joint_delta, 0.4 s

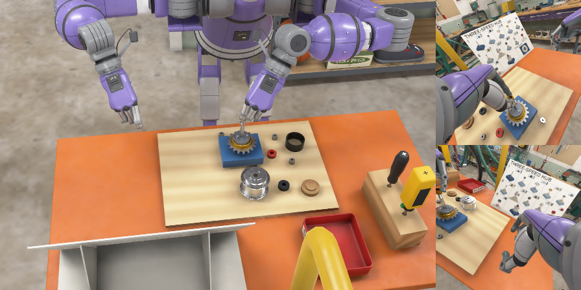R joints 140 87 -89 113 100 -67 21, 474 -324 158, -5 26 -97, 98 18 0, 33, tips 15 14 109, 15 81 110, 6 43 74, -10 40 66. L joints 136 31 -86 111 80 -62 66, 495 -59 166, -13 -28 -95, -91 42 0, 3, tips 15 -33 125, 16 -58 126, 6 -44 65, -10 -42 57. Torso joints 329. Camera 1424 -242 1119, -66 8 -75, 10 99 2

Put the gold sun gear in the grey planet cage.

R500500500500500500500501t500500500m500500500r500500500 L492503496505489505503497t501492498i501508498m500500500r500501501
